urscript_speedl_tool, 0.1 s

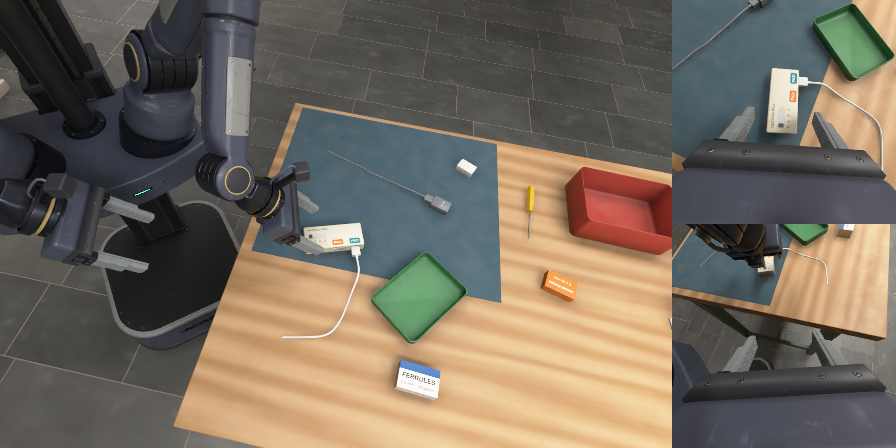R -275 558 300, 67 73 10, 13 2 -99, 80. L -3 646 386, 61 79 8, 12 0 -99, 84. Camera 708, 5 85 52, 100 -6 0

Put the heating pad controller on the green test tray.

speedl(in_tool([0.000, 0.000, 0.000, 0.00, 0.00, 0.00]), a=5) # right
rq_move(70) # right
speedl(in_tool([-0.024, -0.004, 0.044, 0.00, 0.00, 0.00]), a=5) # left
rq_move(84) # left
